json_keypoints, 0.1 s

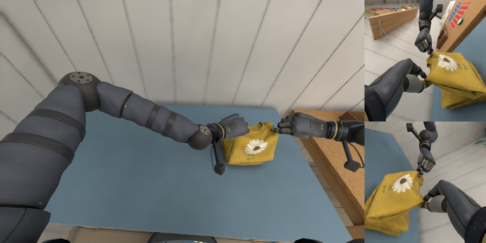R 461 -372 208, 52 37 -77, 7 88 47, 0, tips 14 41 126, 16 56 127, 7 45 63, -10 43 56, -22 42 51. L 455 -212 210, 54 -35 -77, -9 88 -46, 0, tips 14 -43 124, 16 -59 126, 7 -45 62, -10 -43 56, -22 -42 51. Base. Head 0 48. Camera 129 0 633, 67 0 -74, 0 -100 0
{"right": {"points": [398.4, -416.2, 300.5, 460.6, -380.7, 203.7, 462.0, -363.1, 213.1], "thumb": [13.7, 41.1, 125.7], "index": [15.9, 55.7, 126.7], "middle": [6.6, 45.2, 62.6], "ring": [-10.1, 43.5, 55.7], "little": [-21.9, 41.9, 50.9]}, "left": {"points": [390.3, -170.5, 302.2, 453.9, -203.3, 205.3, 455.7, -221.0, 214.5], "thumb": [14.1, -42.7, 124.1], "index": [15.7, -58.6, 125.8], "middle": [6.7, -45.1, 62.5], "ring": [-10.0, -42.6, 56.1], "little": [-21.7, -41.8, 51.1]}, "base": [0.0, 0.0, 0.000], "head": [0.000, 0.838]}

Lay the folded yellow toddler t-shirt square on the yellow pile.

{"right": {"points": [419.0, -417.1, 289.1, 479.3, -381.1, 191.4, 480.7, -363.5, 200.7], "thumb": [19.2, 76.1, 109.8], "index": [22.6, 22.3, 109.9], "middle": [6.7, 44.4, 62.7], "ring": [-10.2, 43.7, 55.4], "little": [-21.5, 41.9, 51.0]}, "left": {"points": [411.7, -168.9, 290.3, 473.3, -203.2, 192.7, 475.1, -220.8, 202.1], "thumb": [18.0, -70.1, 110.7], "index": [21.4, -29.6, 112.0], "middle": [6.6, -45.0, 62.3], "ring": [-10.1, -42.8, 55.9], "little": [-21.0, -41.3, 51.3]}, "head": [-0.001, 0.837]}
